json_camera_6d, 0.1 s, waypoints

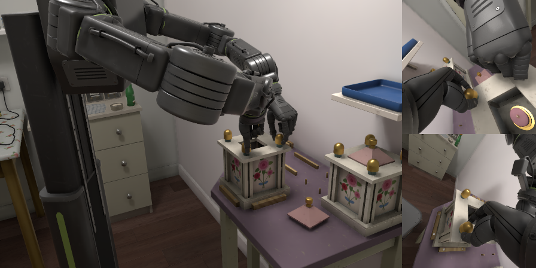R 118 34 911, 6 93 35, 7 -36 93, 7, tips 12 26 104, 13 56 105, 5 36 58, -8 34 52, -17 33 47. L 211 13 950, 5 92 39, -53 -31 79, 8, tips 13 -25 104, 12 -56 105, 5 -36 60, -8 -34 53, -18 -33 48. Base. Camera 555, -6 -93 -37
{"right": {"position": [0.118, 0.034, 0.911], "rotation": [-0.996, 0.030, 0.090, 0.073, -0.355, 0.932], "gripper": 0.007, "thumb": [0.012, 0.026, 0.104], "index": [0.013, 0.056, 0.105], "middle": [0.005, 0.036, 0.058], "ring": [-0.008, 0.034, 0.052], "little": [-0.017, 0.033, 0.047]}, "left": {"position": [0.211, 0.013, 0.950], "rotation": [-0.847, 0.251, -0.468, -0.528, -0.310, 0.791], "gripper": 0.008, "thumb": [0.013, -0.025, 0.104], "index": [0.012, -0.056, 0.105], "middle": [0.005, -0.036, 0.060], "ring": [-0.008, -0.034, 0.053], "little": [-0.018, -0.033, 0.048]}, "base": [0.000, 0.000, 0.000]}

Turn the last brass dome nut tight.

{"right": {"position": [0.118, 0.032, 0.912], "rotation": [-0.894, -0.115, 0.433, 0.444, -0.356, 0.822], "gripper": 0.000, "thumb": [0.014, 0.047, 0.096], "index": [0.016, 0.036, 0.097], "middle": [0.005, 0.036, 0.057], "ring": [-0.008, 0.034, 0.051], "little": [-0.017, 0.033, 0.046]}, "left": {"position": [0.214, 0.011, 0.950], "rotation": [-0.984, 0.118, -0.136, -0.171, -0.367, 0.914], "gripper": 0.000, "thumb": [0.015, -0.046, 0.096], "index": [0.016, -0.036, 0.098], "middle": [0.005, -0.036, 0.059], "ring": [-0.008, -0.034, 0.052], "little": [-0.018, -0.033, 0.048]}, "base": [0.000, 0.001, 0.000]}
